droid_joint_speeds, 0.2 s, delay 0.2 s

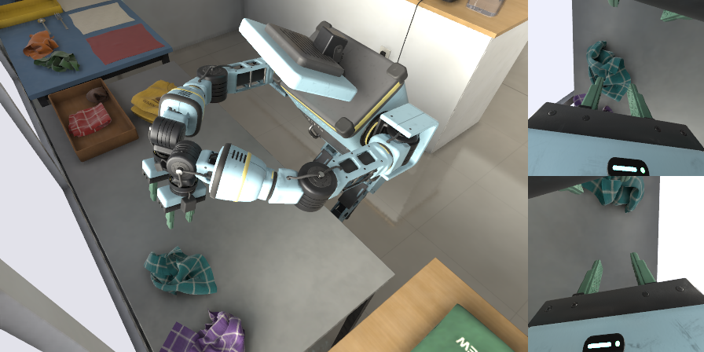R joints 133 2 -85 48 82 -90 -46, 694 -38 173, 28 -1 -96, 96 3 28, 51. L joints 130 6 -77 50 76 -94 -47, 698 71 173, 26 0 -96, -96 -1 -26, 43. Torso joints 316. Base. Camera 809 620 954, -37 -53 -76, -82 58 0

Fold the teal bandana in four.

[-0.01, 0.09, -0.09, 0.43, -0.19, 0.13, -0.09, 0.44, -0.03, 0.10, 0.02, 0.00, 0.03, -0.04, -0.18, 0.66, 0.000, 0.000, 0.000, 0.00]
